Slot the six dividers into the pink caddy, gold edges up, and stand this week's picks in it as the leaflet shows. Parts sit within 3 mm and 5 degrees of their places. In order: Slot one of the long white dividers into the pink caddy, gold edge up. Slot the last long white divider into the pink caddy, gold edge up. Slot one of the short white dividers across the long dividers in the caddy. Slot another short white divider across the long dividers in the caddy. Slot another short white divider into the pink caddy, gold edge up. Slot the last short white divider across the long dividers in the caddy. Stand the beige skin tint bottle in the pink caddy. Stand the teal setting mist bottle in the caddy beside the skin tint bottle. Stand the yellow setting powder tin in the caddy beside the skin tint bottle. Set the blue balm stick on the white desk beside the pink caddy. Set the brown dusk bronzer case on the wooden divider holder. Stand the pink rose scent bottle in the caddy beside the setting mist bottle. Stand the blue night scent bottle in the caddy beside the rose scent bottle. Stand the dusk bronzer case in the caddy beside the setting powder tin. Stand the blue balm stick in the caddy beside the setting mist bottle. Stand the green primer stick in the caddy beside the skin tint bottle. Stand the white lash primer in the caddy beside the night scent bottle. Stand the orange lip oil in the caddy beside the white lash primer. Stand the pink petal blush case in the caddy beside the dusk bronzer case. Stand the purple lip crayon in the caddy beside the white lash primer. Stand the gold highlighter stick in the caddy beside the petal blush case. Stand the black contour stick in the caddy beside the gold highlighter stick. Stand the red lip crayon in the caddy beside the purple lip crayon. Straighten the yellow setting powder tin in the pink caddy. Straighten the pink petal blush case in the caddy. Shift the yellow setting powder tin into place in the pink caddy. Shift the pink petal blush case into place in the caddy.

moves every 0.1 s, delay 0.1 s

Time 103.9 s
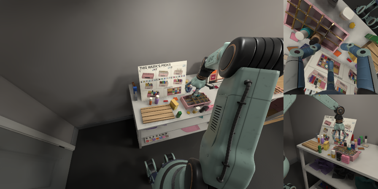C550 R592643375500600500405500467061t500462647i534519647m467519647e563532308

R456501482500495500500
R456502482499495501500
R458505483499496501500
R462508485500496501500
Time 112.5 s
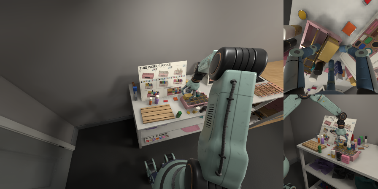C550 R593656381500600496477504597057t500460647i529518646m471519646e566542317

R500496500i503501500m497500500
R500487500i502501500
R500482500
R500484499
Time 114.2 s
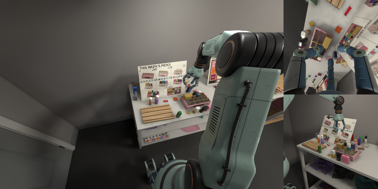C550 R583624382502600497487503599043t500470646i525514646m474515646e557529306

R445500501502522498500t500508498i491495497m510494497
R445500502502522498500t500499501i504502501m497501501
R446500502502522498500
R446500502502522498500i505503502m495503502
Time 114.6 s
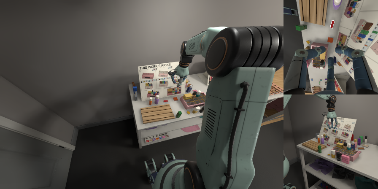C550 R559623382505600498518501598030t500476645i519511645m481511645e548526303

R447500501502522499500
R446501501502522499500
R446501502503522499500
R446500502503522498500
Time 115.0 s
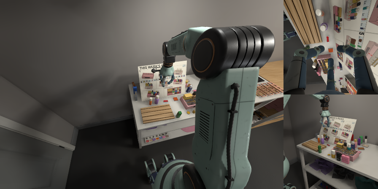C550 R535624383507600499549497587039t500472646i524514646m476514647e539527303

R446499502503522499500
R446500502503522499500
R446500501503522499500
R445500501504522499500
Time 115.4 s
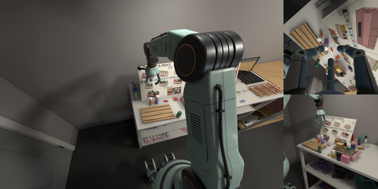C550 R512623384510600501574492566040t500472646i524514646m476514647e529530305

R446500502504522499500
R446501502504522499500
R446503504503520499500
R450507507503517499500
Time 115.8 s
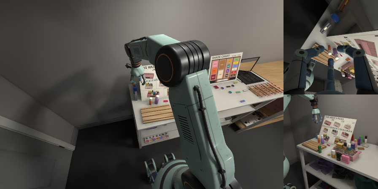C550 R491624384512599502590488542040t500472646i524514646m476514647e518536308

R468521516502510500500
R487535525
R502542530
R508540530
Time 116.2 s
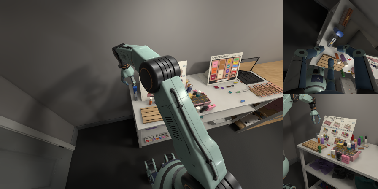C550 R473632391514599503596486522040t500472646i524514646m476514647e509551316

R509531523
R507521515
R504512508
R502505504
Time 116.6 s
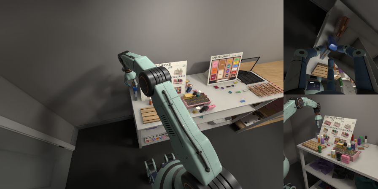C550 R476646400514599502596486523040t500472646i524514646m476514647e508565323

hold
hold
hold
hold
hold
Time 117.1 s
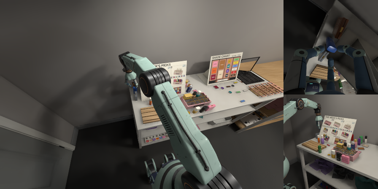C550 R477647401514599503596486523040t500472646i524514646m476514647e508567324

R499511499
R499522498
R499522499
R500516500
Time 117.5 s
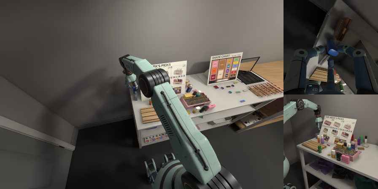C550 R477653401514599503596486523040t500472646i524514646m476514647e508568324

R500508500
hold
R500500500
hold
Rt500503502i498498501m502499501
hold
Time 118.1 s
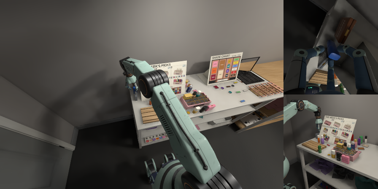C550 R477656401514599503596486523040t500472646i524514646m476514647e507569325

Rt500504501i498499501
Rt500507499i497499501m502498501
Rm502498501
Ri497499501m503499501
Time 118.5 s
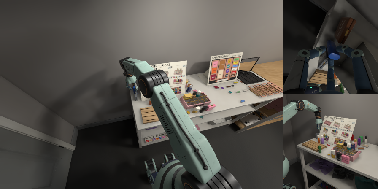C550 R477656401514599503596486523033t500477648i522513648m478513648e507569325

Ri497498500m504498500
Ri496498499m504498499
Ri496497499m504497499
Ri496497499m504497499
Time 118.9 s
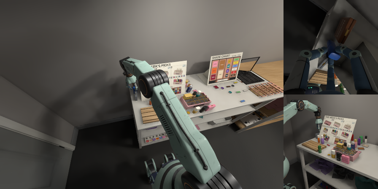C550 R477656401514599503596486523025t500481647i519511648m481511648e507569325

Rm505498499
Ri496498499
Ri495499499
R499498499
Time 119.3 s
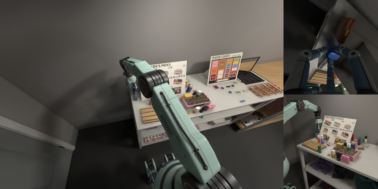C550 R477656401514599503596486523023t500481647i518509648m483509648e507569325

R492487497i495500499
R484474493
R479465484
R481464476
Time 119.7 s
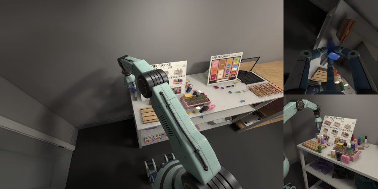C550 R473651399513599503596486523023t500481647i517509649m482509649e506567323

R499468471
R519474468
R534481468
R541486470
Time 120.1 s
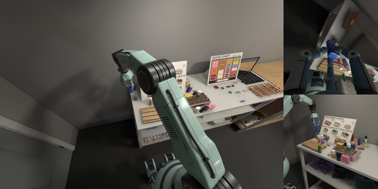C550 R472637388514599503596486523023t500481647i517509649m482509649e508550314

R542488472
R542488472
R543488472
R543489472499499500500
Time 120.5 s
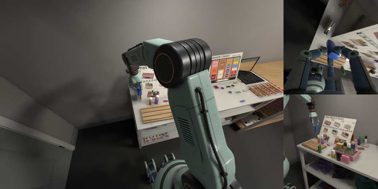C550 R490631375513599503596486523023t500481647i517509649m482509649e520531303

R544492474499498500500
R546495477500498499500
R547501483500498499500
R549506487499498499500
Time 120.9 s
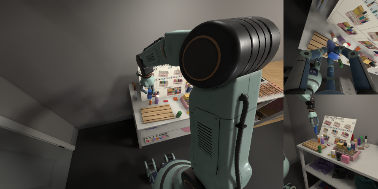C550 R510627364513599504596487525023t500481647i517509649m482509649e530520292

R549512492499498499500
R549515497500498500500
R548518499500498500500
R549519500500498499500
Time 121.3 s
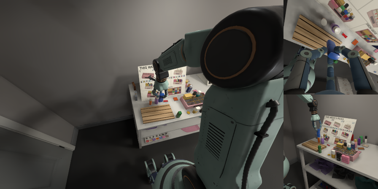C550 R529631360513599504595487528023t500481647i517509649m482509649e537518288

R549519500
R548518500
R547518500
R545518500
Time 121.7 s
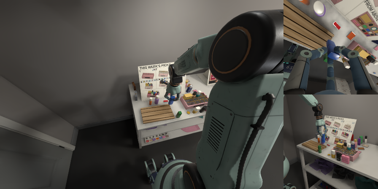C550 R553640360513599504595487530023t500481647i517509649m482509649e543519292

R533516500
R519513500
R509508500
R504504500
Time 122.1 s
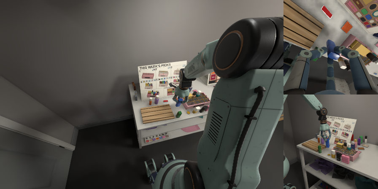C550 R567647360513599504595486529023t500481647i517509649m482509649e548522297

hold
hold
R500500500
hold
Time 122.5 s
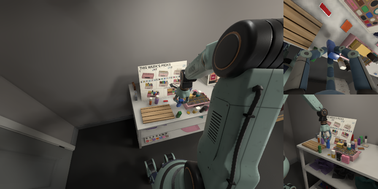C550 R568648360513599504595486529023t500481647i517509649m482509649e549523298

hold
hold
hold
R500506501
R500513502
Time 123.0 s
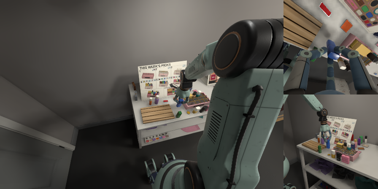C550 R568648360513599504595486529023t500481647i517509649m482509649e549523298

R500514501
R500513500
R500509500
R500506500
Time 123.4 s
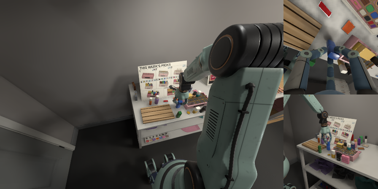C550 R568653360513599504595486529023t500481647i517509649m482509649e549525301

hold
hold
R500500500
hold
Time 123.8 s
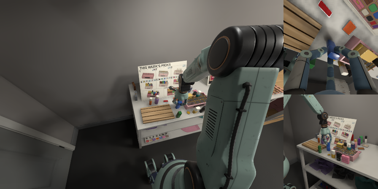C550 R568655360513599504595486529023t500481647i517509649m482509649e549526302

Rt500496500i503501500m497502500
hold
Rt500496500
Rt500497500i502502500m498502500
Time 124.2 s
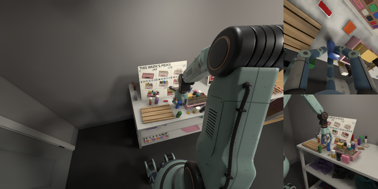C550 R568655360513599504595486529027t500478647i519509649m481510649e549526302

Ri502502500m498502500
Ri502502500
Ri502502499m498502499
Ri502502499m498502499
Ri502502499m498502499
Ri502502499m497501499
Ri502501499m499501499
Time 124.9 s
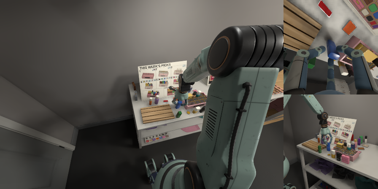C550 R568655360513599504595486529036t500475647i523513647m477514647e549526302

hold
hold
R500483500t500497500i499500500m501499500
R500465500i499500500
R500454499
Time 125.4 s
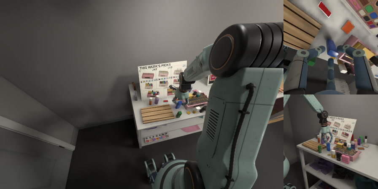C550 R568650360514599505594486529038t500474647i524514647m476514647e549525300

R499450499
R493451502
R484455506500498500500
R470471511500489499500
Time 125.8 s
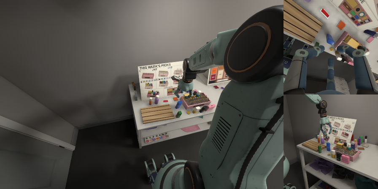C550 R566629361513599505594486530038t500472647i523514647m477513647e547517289

R458487515500479499500
R452496518500474499500
R451499518500473499500
R451500518501473498500
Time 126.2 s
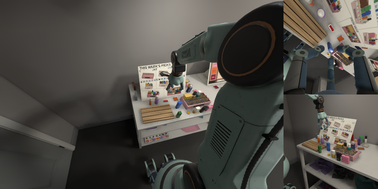C550 R548624368513599509580484557038t500472647i523514647m477513647e543516286

R451501517501473498500
R451501517501474498500
R451500518501474497500
R451500518501473496500
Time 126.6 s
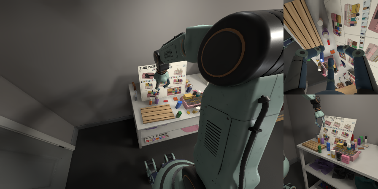C550 R526624376512598516551480584038t500472647i523514647m477513647e537519291

R451500518501474496500
R451500518501474496500
R451500517501474496500
R451500517502474495500
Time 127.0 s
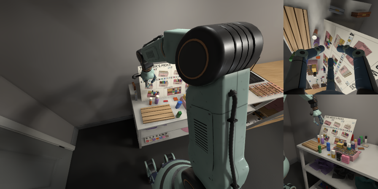C550 R505624384512597521512477597038t500472647i523514647m477513647e529524297

R452500518502474495500
R451500518502474494500
R452502519501475494500
R460512522501483496500
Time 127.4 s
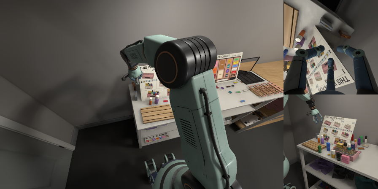C550 R483624391511595528472476593038t500472647i523514647m477513647e519531302

R470523526501491499500
R487534527501497500500
R502542527
R509544526
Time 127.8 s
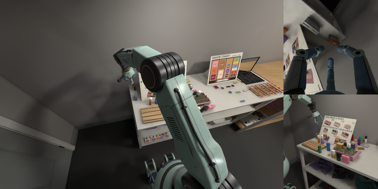C550 R473635402510595529460477589038t500472647i523514647m477513647e510545312

R510541524
R508532519
R505522512
R503512506
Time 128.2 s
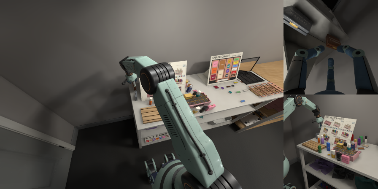C550 R476651411510595530460477589038t500472647i523514647m477513647e509559320

R502505503
hold
hold
R500500500
hold
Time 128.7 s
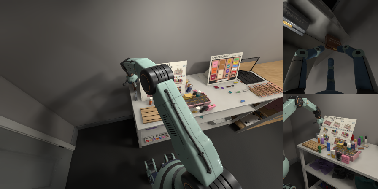C550 R477653413510595530460476589038t500472647i523514647m477513647e509561322

hold
R500512500
R501522500
R501523500
R500516500
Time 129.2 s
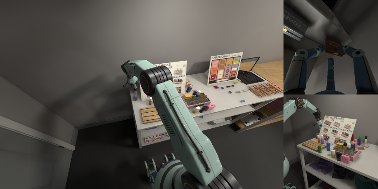C550 R477659413510595530460476589038t500472647i523514647m477513647e509563323

R500508500
R500503500
hold
hold
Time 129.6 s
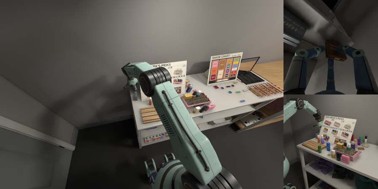C550 R477663413510595530460476589038t500472647i523514647m477513647e508566324

Rt500506500i496497500m504497500
hold
Rt500506500i496497500m505497500
Rt500506500i496497500m505498500
Rt500506500i496498500m505498500
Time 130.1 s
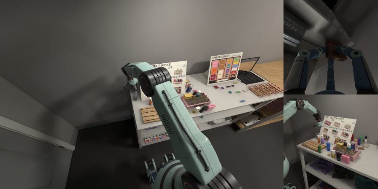C550 R477662413510595530460476589029t500478647i520511647m480511647e508566324

Rt500506500i495498500m505497500
Rt500502499i498499499m502499499
Rt500504498i494497497m506497497
Rt500507496i490494495m510495495
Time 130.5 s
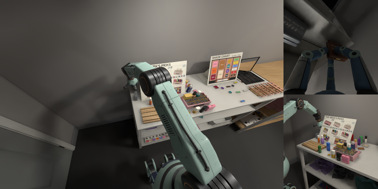C550 R477662413510595530460476589021t500483648i517510647m483509648e508566324

Rt500509496i488493494m512494494
R500497499
R499483496
R497467493m510495495
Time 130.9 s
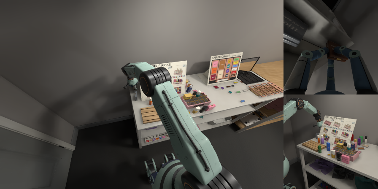C550 R477662412510595530460476589019t500484646i517509646m485509646e508565324

R495455487
R494450482t500507497
R493449480
R493449480
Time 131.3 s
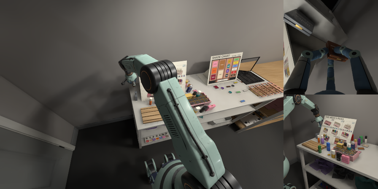C550 R475645407510595530460476588018t500485646i517509646m485509646e510553318

R494450480
R496452478499501500500
R507459473499502500500
R520471470499505501500
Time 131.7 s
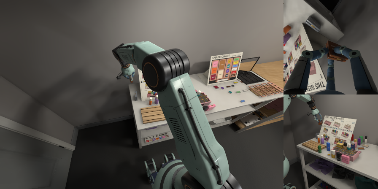C550 R473623398510595530461476589018t500485646i517509646m485509646e512540308

R528484470498515503500
R531495473496525504500i488495494m511496495
R532500476495529503500
R532500476495530503500
